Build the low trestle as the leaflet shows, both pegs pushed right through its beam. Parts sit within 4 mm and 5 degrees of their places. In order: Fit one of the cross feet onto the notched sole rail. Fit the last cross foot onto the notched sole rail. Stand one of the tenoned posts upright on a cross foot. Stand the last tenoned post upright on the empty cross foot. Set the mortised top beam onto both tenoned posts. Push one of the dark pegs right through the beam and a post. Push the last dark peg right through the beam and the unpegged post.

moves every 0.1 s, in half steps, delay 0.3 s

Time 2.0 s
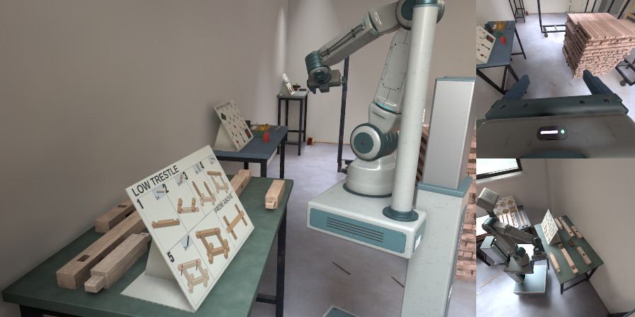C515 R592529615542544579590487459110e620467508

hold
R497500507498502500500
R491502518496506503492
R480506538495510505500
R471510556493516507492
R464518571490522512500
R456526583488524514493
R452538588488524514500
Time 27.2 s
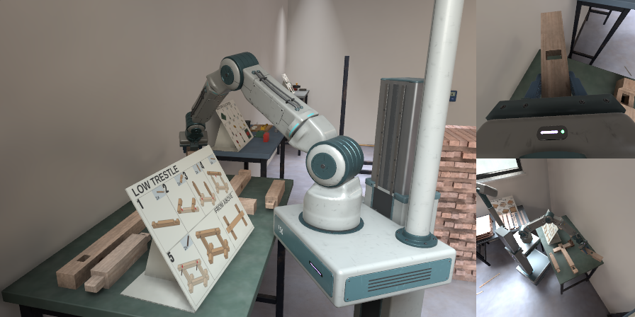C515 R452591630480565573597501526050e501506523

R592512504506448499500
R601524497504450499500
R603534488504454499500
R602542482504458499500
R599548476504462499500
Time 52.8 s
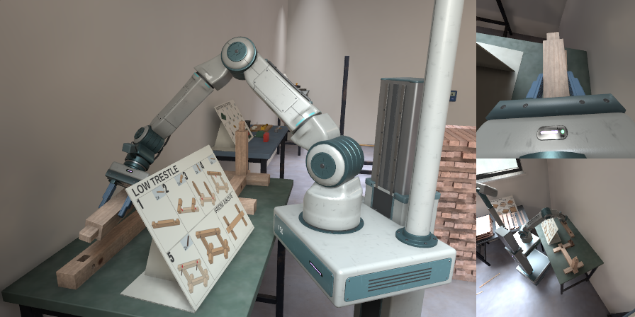C515 R416591472466568435407467515045e502498515

R524422593537486536500
R535428595538486532500e581458498
R547436595540486530500e582462494
R557444594541486527500
R569454590541486523500
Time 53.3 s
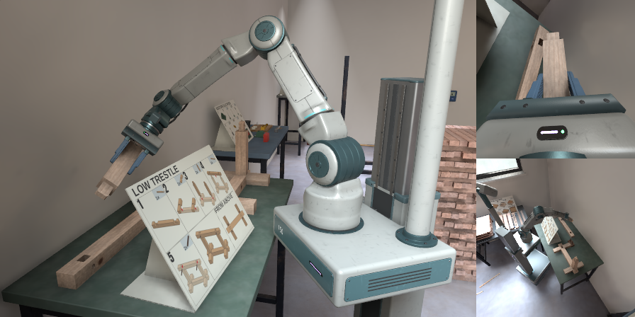C515 R419569497447570451426434487045e522484515

R577462590542486519500
R585474589542486517500
R588482584543486513500
R593492581543486511500
R597504576544484509500
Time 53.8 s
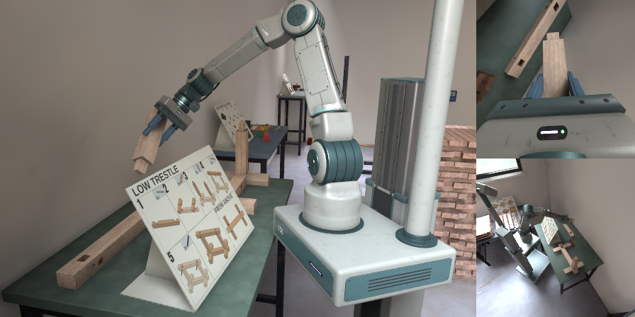C515 R436556522436571472446432451045e544474510

R600518570543484505500e548488473
R599530564543484503500
R597546558545484500500
R594560549544484498500
R582574536544484494500
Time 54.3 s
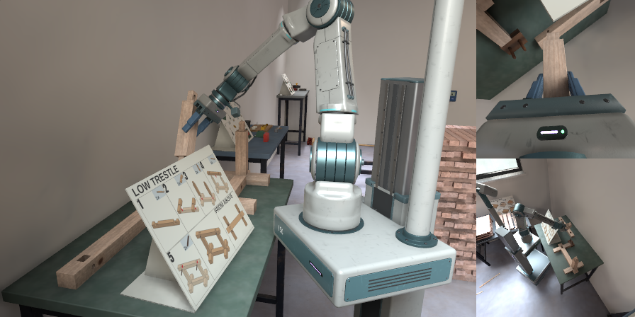C515 R462557543432573492460454420045e559469501

R570582526539486493500
R551578515531488492500
R536566508523492494500
R519548503513494496500
R508528501506498497500
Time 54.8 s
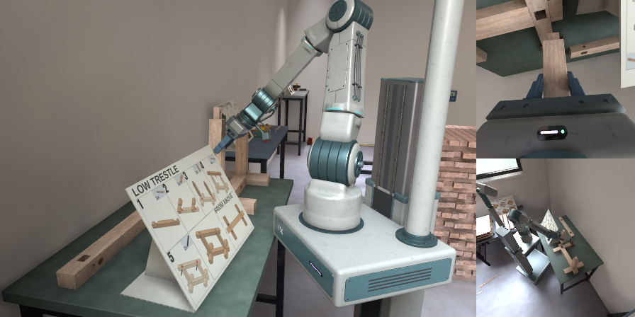C515 R485576554434575511472490404045e573472507

R502512500
R500502498502500500500
hold
hold
R498500500
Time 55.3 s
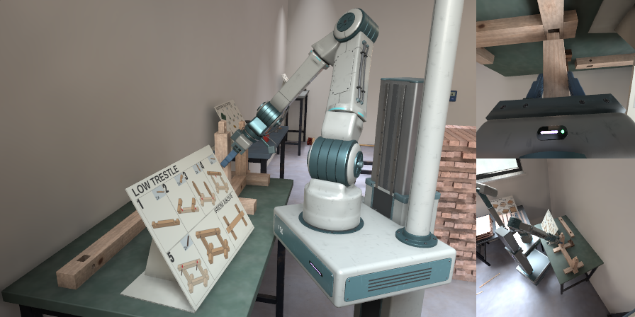C515 R488586554436576516475500403045e582480518

R496504499
R494506499498498500500
R494508499
R496506501
R498504500
R500504500
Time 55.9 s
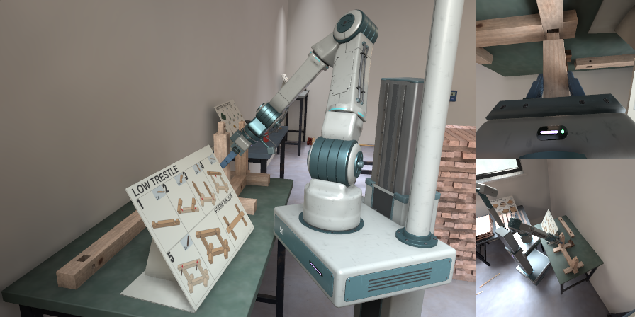C515 R487587554436575515476500403045e582480519

R500506500
R500506500
R500506500
R500506500
R500508500
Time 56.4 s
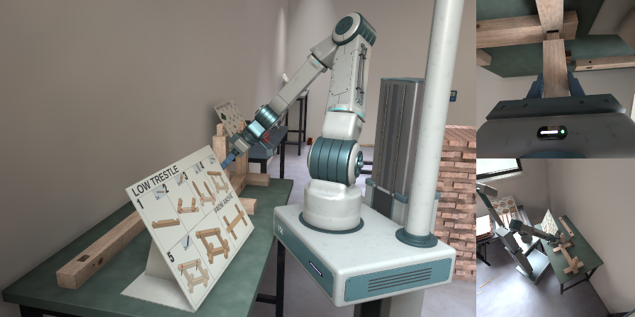C515 R487589554436576515476499403045e582482522

R500508500
R500510498
R500510498
R500510500
R500510500
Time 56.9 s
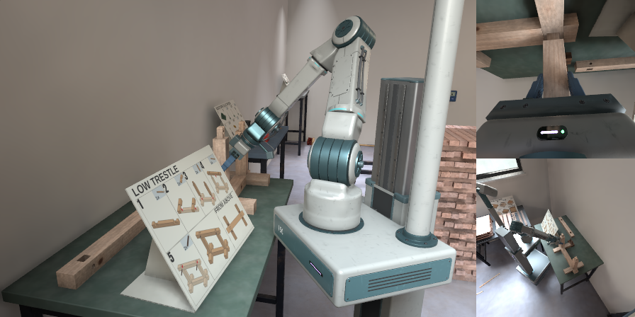C515 R487591554436576515476499403045e582484524

R500508500
R500508500
R500510500500500502500
R500510500
R500508500
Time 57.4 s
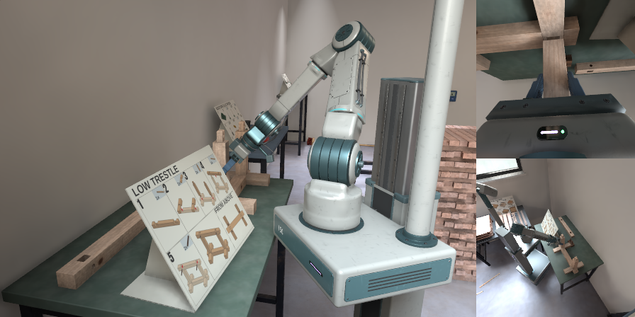C515 R487594554436576515476499403045e584487528

R500510498
R500510500
R500510500
R498508500
R498506500
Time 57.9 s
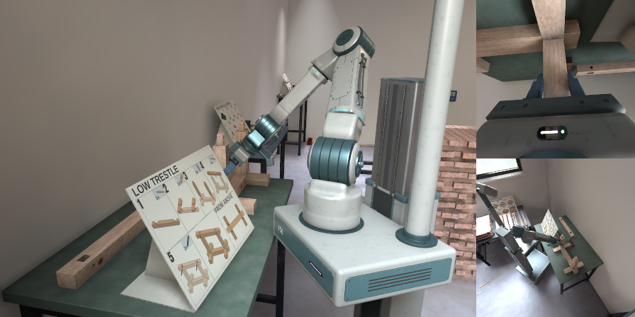C515 R487597554436575515476499403045e585491531

R500502500
hold
hold
R498502500500500498525
hold
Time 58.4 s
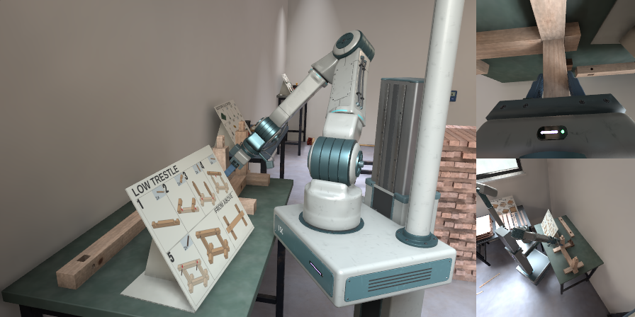C515 R487598554436575515477499403045e586493533

R500502500500500500500
hold
hold
hold
R506492499
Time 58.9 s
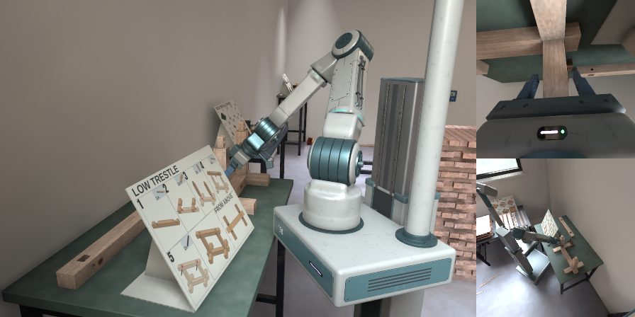C515 R487599554436575515477499403070e586493533

R514484498
R523472494
R532462494
R542456509
R549452524498500500500
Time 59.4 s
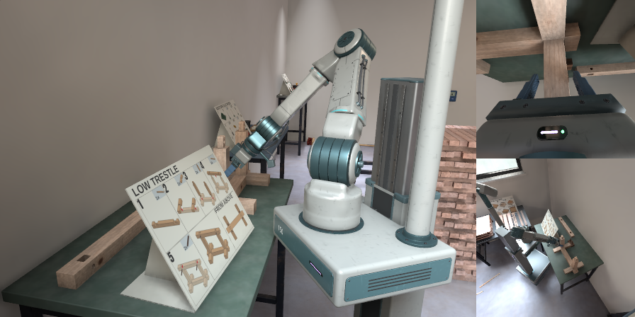C515 R488597554436575515476500403070e587491531

R549450548
R547450569500500500503
R542446586504498499500
R532440592508496497500
R513430583515494493500
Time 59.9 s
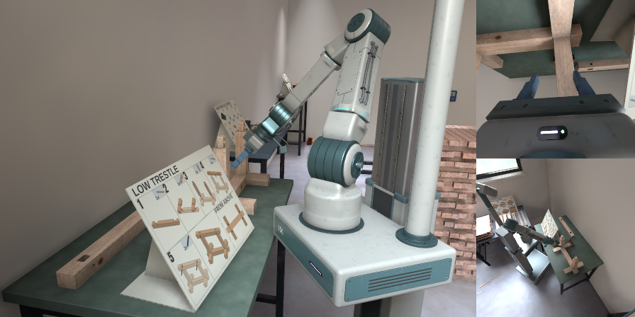C515 R499585559436575515476499403070e588479514

R494420568523492490500
R469416544532488486500
R447416520537484481503
R428426492541480477500
R418438472542480472500
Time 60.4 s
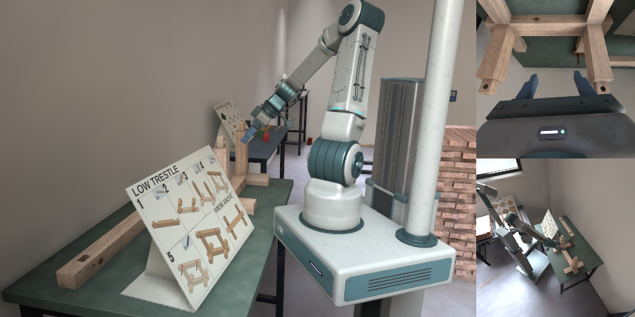C515 R505567581438576520481510402073e580474507

R410452453539480469500
R408464441535478467500
R409478435529478469500
R415488432527480467500
R414498426524480465500
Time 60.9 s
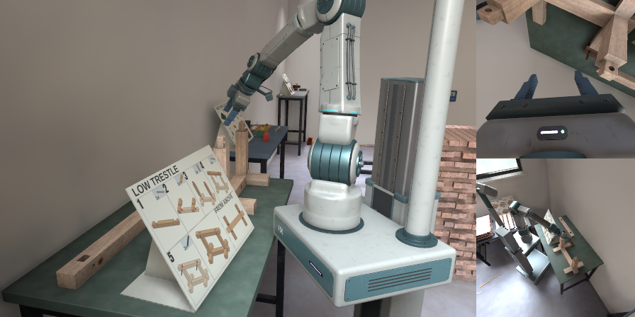C515 R486549578452579538506547412076e561466490

R413506422520480466503
R417516421518480466500e463512541
R419526419516480465500
R423532418512482465500
R424540416510482466500
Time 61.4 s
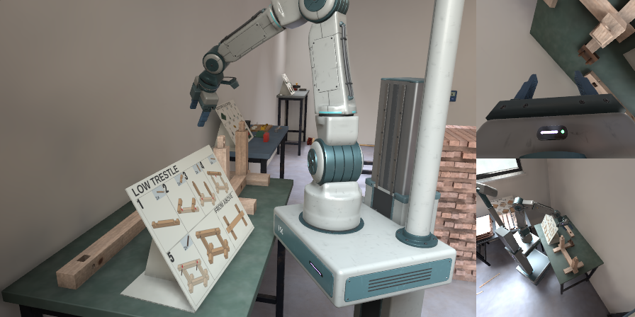C515 R463546558468581550539559429078e550466486

R429546417509482468500
R431552417505482469500
R435560418503482469500e400556532
R439566417503482469500e398562522
R443570421501484471500
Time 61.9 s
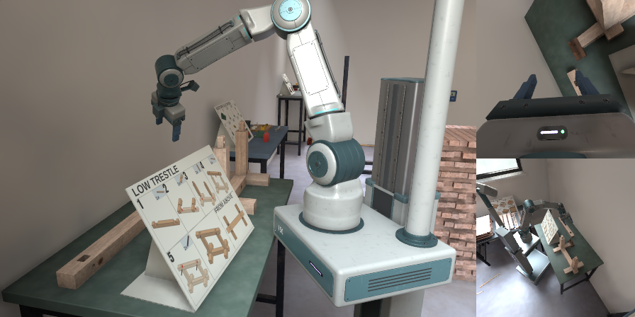C515 R442555536485582555569549446079e531473499

R446574422499484474500
R448578424498484476500
R452582425496484476500
R454586425494486477500e415582478
R457586428494486479500e420586473
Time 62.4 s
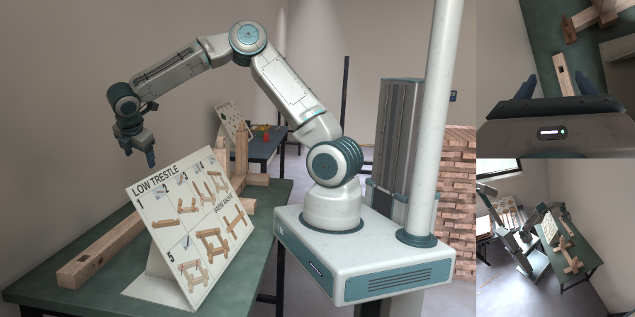C515 R426573514500583555587527459079e503490503

R465582437495488483500e436578471
R473570448496490487500
R479552463496492490500
R486534476499494494500
R494516489
